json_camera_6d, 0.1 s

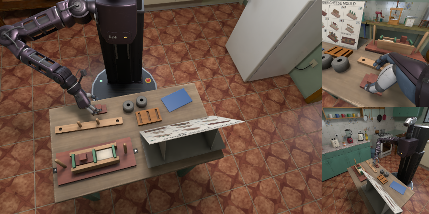R -301 -10 1015, 48 26 84, 26 87 -42, 52, tips 13 7 104, 20 72 105, 5 72 106, -8 34 55, -18 33 50. Base. Camera 986, 11 -45 -88
{"arm": {"position": [-0.301, -0.010, 1.015], "rotation": [0.839, -0.416, -0.351, 0.257, 0.871, -0.419], "gripper": 0.052, "thumb": [0.013, 0.007, 0.104], "index": [0.020, 0.072, 0.105], "middle": [0.005, 0.072, 0.106], "ring": [-0.008, 0.034, 0.055], "little": [-0.018, 0.033, 0.050]}, "base": [0.000, 0.000, 0.000]}

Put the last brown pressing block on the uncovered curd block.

{"arm": {"position": [-0.304, -0.002, 1.032], "rotation": [0.839, -0.415, -0.351, 0.256, 0.871, -0.418], "gripper": 0.046, "thumb": [0.013, 0.012, 0.104], "index": [0.020, 0.069, 0.105], "middle": [0.005, 0.069, 0.105], "ring": [-0.008, 0.033, 0.056], "little": [-0.018, 0.032, 0.050]}, "base": [0.000, 0.000, 0.000]}
